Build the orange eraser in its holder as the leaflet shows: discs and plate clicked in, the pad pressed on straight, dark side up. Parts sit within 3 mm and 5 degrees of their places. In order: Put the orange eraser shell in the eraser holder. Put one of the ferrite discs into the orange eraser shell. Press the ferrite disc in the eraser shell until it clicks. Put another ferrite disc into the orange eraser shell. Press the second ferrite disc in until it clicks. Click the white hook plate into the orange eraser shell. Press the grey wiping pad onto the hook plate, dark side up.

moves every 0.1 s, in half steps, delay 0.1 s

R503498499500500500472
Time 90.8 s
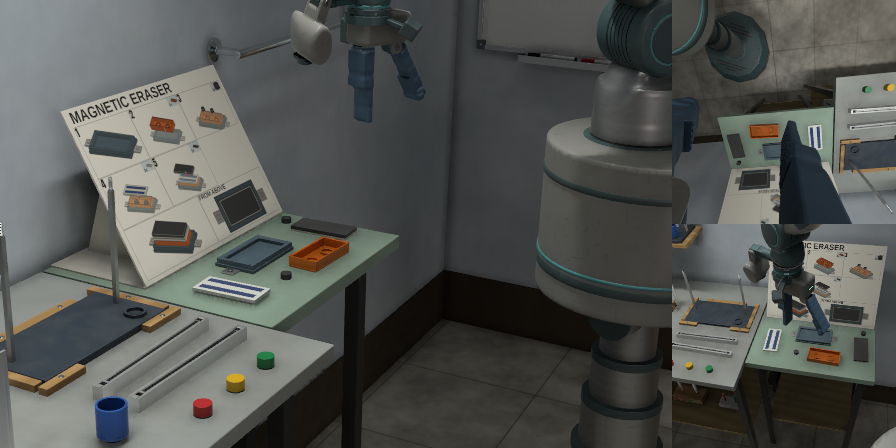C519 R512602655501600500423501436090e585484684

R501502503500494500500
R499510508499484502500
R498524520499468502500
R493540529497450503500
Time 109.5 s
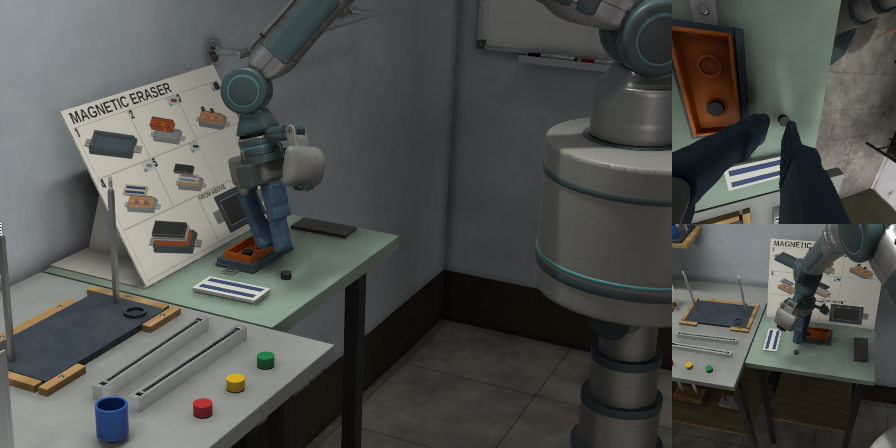C519 R481660669523595481573470439019e535533690

R511512491501480498500
R505508497501492498500
hold
hold
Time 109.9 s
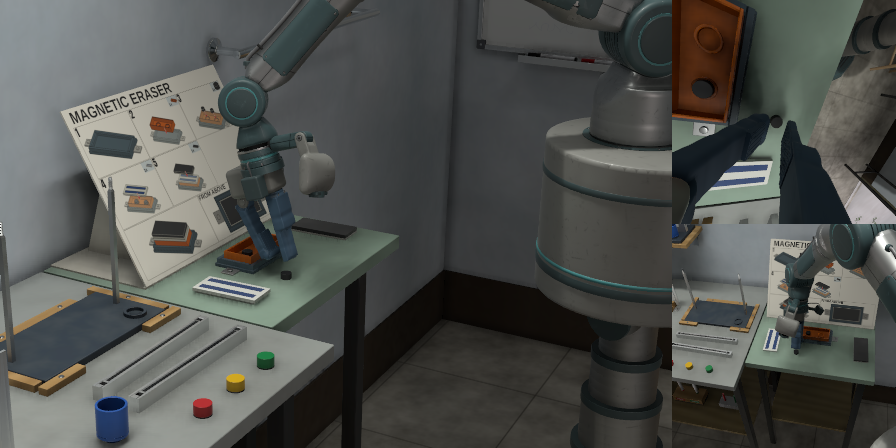C519 R483663667528595486583468454019e534536686

hold
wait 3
R505506497499500502500
R508514496
R512524495
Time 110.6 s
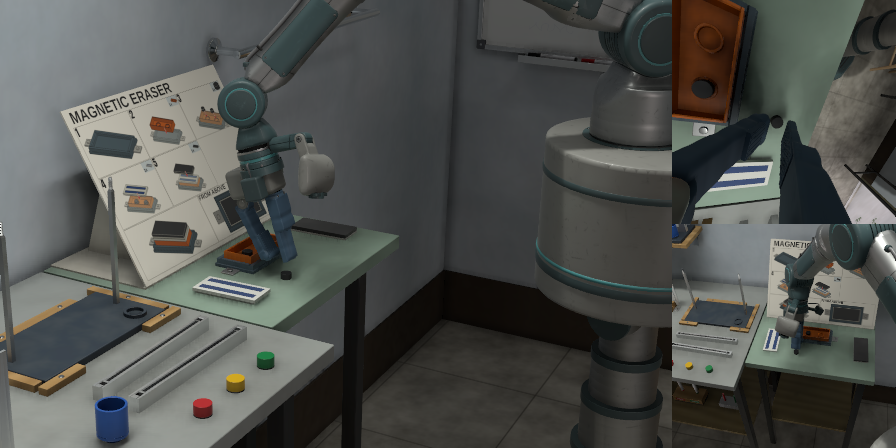C519 R483664667528595486583469454019e534536686

R512530495
R510526495
R508514496
R506504500
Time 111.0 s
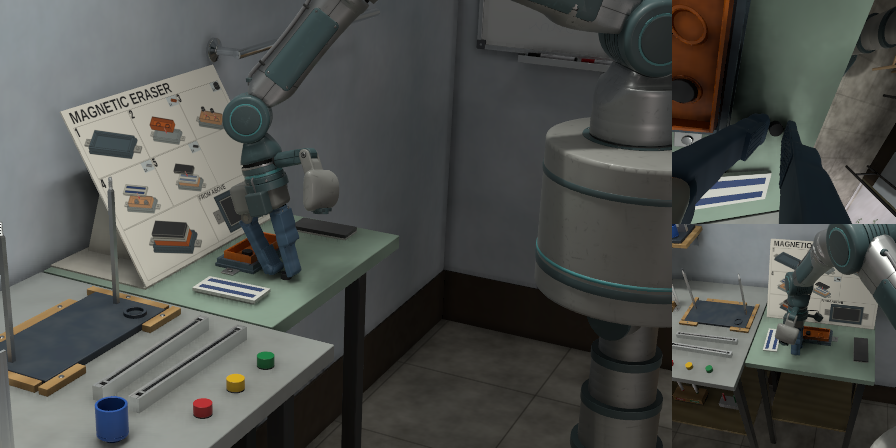C519 R485670666528595486583469454019e533539686

hold
R502498501
R503498499500500500493
hold
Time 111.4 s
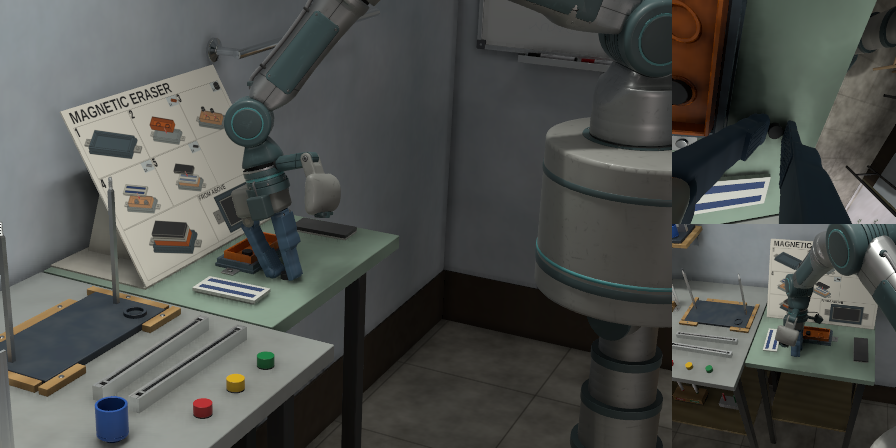C519 R485671666528595486583469454019e533540685

hold
hold
hold
hold
R501480503500498500500
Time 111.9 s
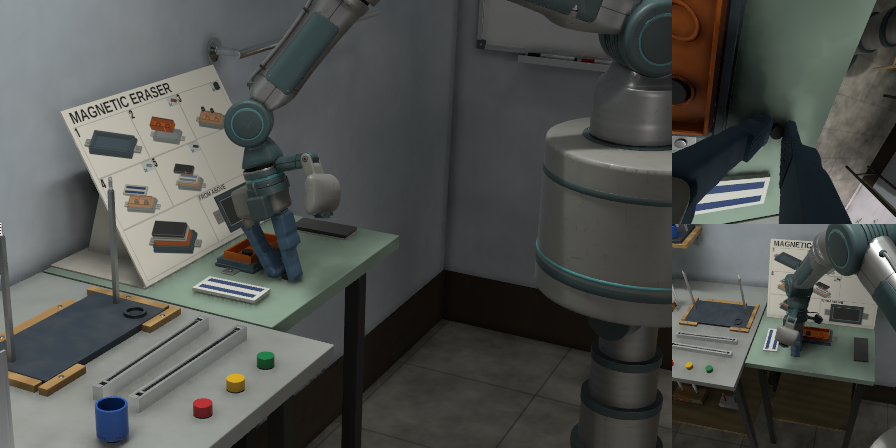C519 R485671666528595486583469454016e533540685

R500462506500492500500
R496454520500470500500
R493460536500448500500
R487474546501434498500
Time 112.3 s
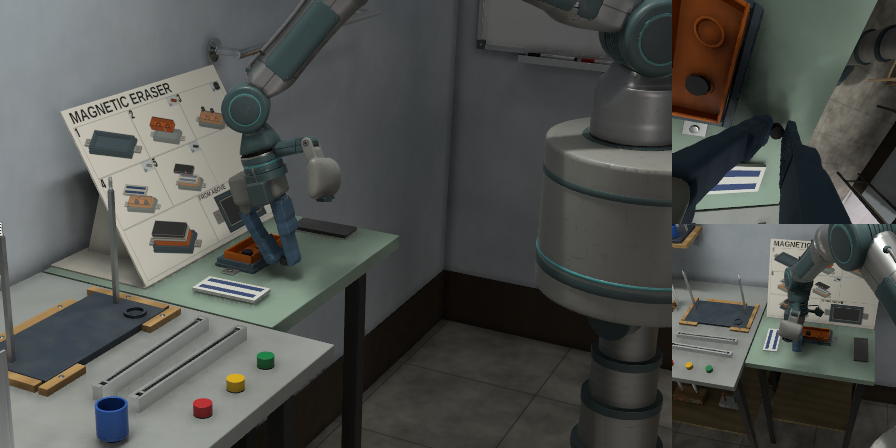C519 R484664668529595489589469467016e534537686

R484486550501430498500
R484496551501428498500
R484496551503428499500
R486496552503428499500
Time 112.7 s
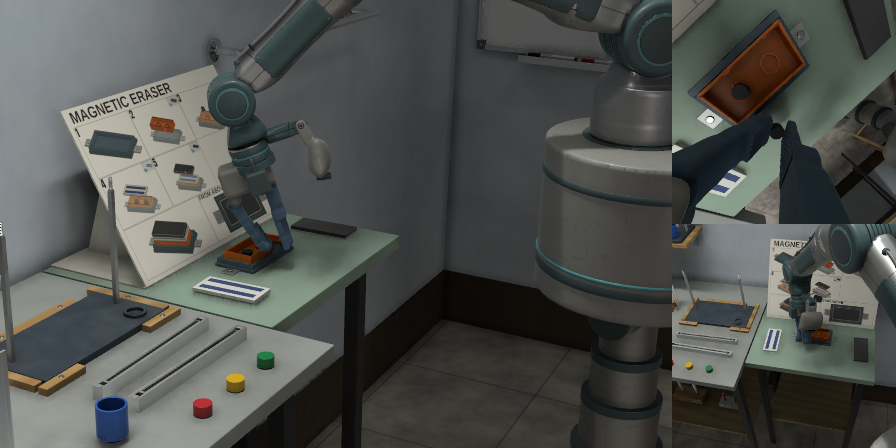C519 R481662679532595504594467514016e533539687

R484498551503428499500
R482498551503426499500
R482498549502428501500
R484500545502434501500
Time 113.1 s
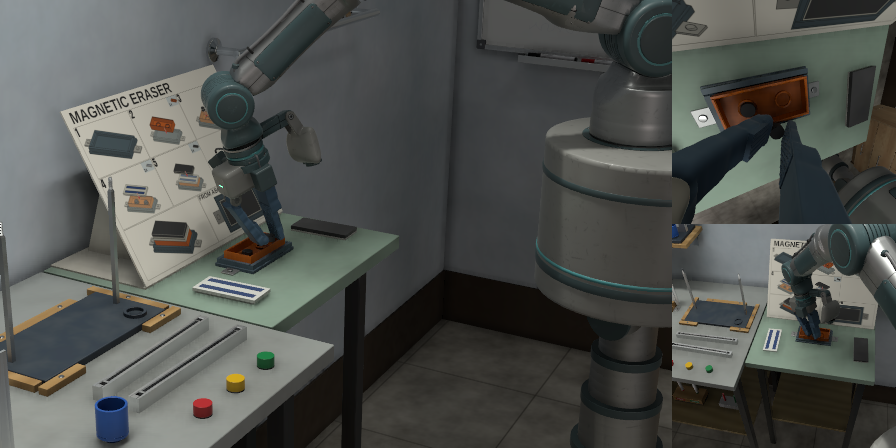C519 R477662689527594520573466559016e532540687

R485504541502442501500
R488508530502458501500
R495508517502474501500
R500504506
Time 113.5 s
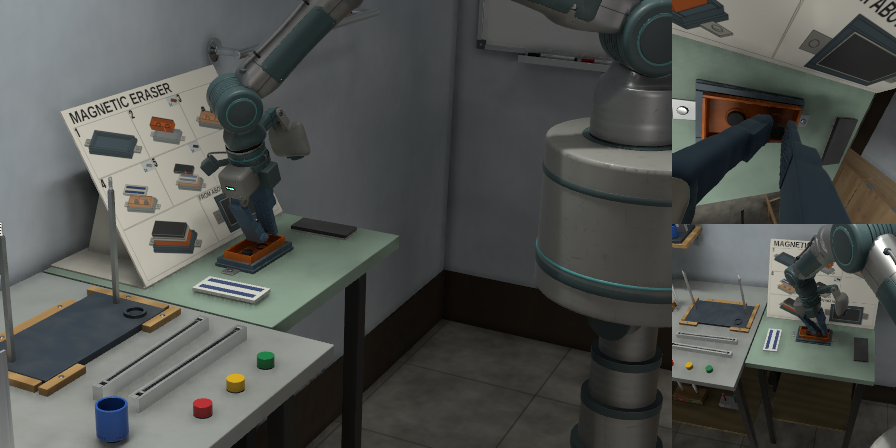C519 R473664697518594529548466581016e533539688

hold
hold
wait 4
R502504501
R500512500
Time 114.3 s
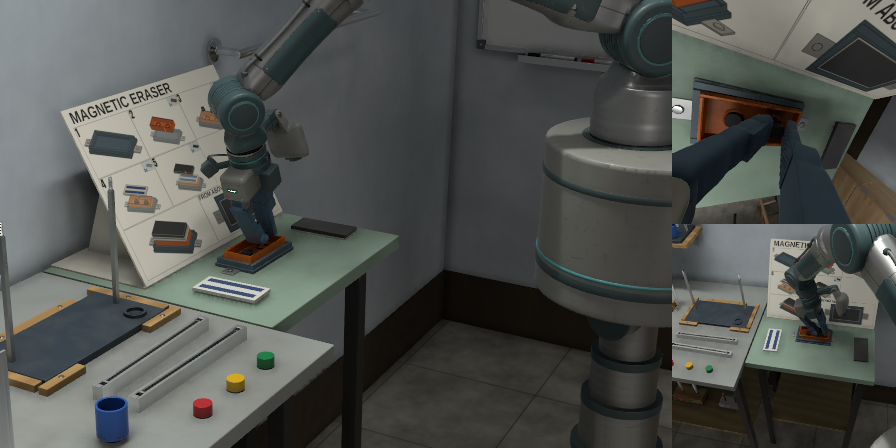C519 R473664697518594530545465582016e532539687

R500514500
R500508500
R503504499
R504502499500500500510
